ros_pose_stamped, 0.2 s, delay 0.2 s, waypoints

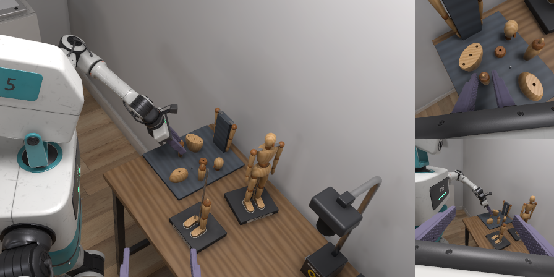R 335 -264 444, 6 98 -21, 100 -6 -3, 128. L 465 379 63, 56 5 -83, 9 -100 0, 31. Base. Camera 270 -758 1346, 17 67 -73, 99 -13 11
right_pose: {position: {x: 0.3349, y: -0.2642, z: 0.4436}, orientation: {x: -0.573, y: -0.525, z: -0.451, w: 0.438}}
right_gripper: {position: 0.1280}
left_pose: {position: {x: 0.4650, y: 0.3790, z: 0.0629}, orientation: {x: -0.956, y: -0.045, z: -0.291, w: 0.012}}
left_gripper: {position: 0.0313}
base: {forward: 0.0000, left: 0.0000, turn_left: 0.000}

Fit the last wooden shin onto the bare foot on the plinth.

right_pose: {position: {x: 0.3348, y: -0.2641, z: 0.4440}, orientation: {x: -0.573, y: -0.525, z: -0.451, w: 0.438}}
left_pose: {position: {x: 0.4670, y: 0.3787, z: 0.0569}, orientation: {x: -0.955, y: -0.041, z: -0.295, w: 0.011}}
left_gripper: {position: 0.0283}
base: {forward: -0.0004, left: 0.0000, turn_left: 0.000}
